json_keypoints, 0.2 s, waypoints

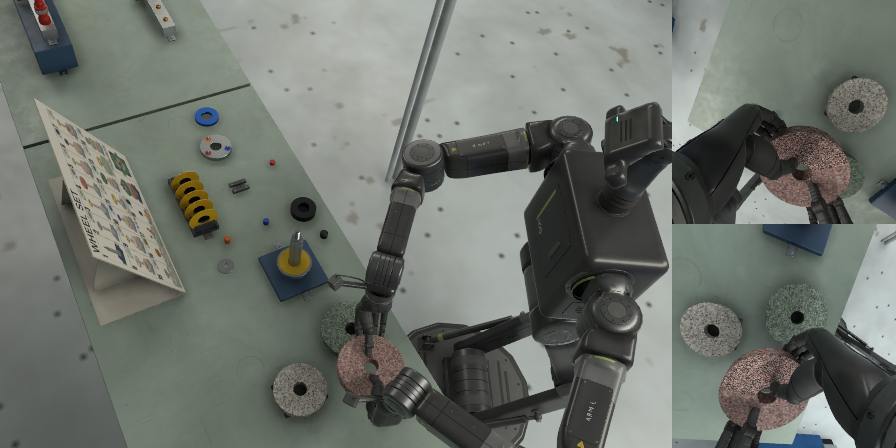R 430 182 978, -9 75 -66, 10 -65 -75, 39, tips 15 20 124, 21 74 126, 4 74 125, -12 75 122, -28 76 109. L 414 283 979, 14 -74 -66, 10 -65 75, 39, tips 15 -20 125, 22 -73 125, 4 -74 125, -12 -75 122, -28 -76 109. Base. Camera 628 757 2294, -8 -56 -82, -99 -3 11
{"right": {"points": [440.0, 92.5, 1057.0, 426.8, 201.6, 1000.3, 432.6, 163.0, 955.7], "thumb": [14.7, 19.6, 124.5], "index": [21.3, 74.0, 125.6], "middle": [4.1, 74.0, 125.5], "ring": [-12.2, 74.8, 121.7], "little": [-27.8, 75.7, 109.4]}, "left": {"points": [396.8, 371.8, 1057.3, 416.9, 263.9, 1000.8, 410.8, 302.0, 956.4], "thumb": [14.8, -19.7, 124.7], "index": [21.7, -73.3, 125.2], "middle": [3.7, -73.7, 124.8], "ring": [-11.9, -74.5, 121.8], "little": [-27.6, -76.3, 109.0]}, "base": [0.0, 0.0, 0.000]}

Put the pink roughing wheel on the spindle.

{"right": {"points": [448.5, 75.0, 1070.9, 436.3, 183.2, 1013.1, 441.5, 146.2, 970.5], "thumb": [15.0, 19.6, 124.9], "index": [20.3, 68.6, 124.7], "middle": [4.1, 73.9, 125.4], "ring": [-12.0, 73.8, 121.3], "little": [-27.8, 75.9, 109.4]}, "left": {"points": [408.6, 354.7, 1071.8, 427.6, 247.1, 1014.7, 421.9, 284.0, 971.7], "thumb": [14.6, -19.6, 124.7], "index": [20.7, -70.3, 124.2], "middle": [3.7, -73.6, 124.8], "ring": [-12.4, -71.6, 121.1], "little": [-27.6, -75.9, 109.0]}, "base": [0.1, 0.0, 0.000]}
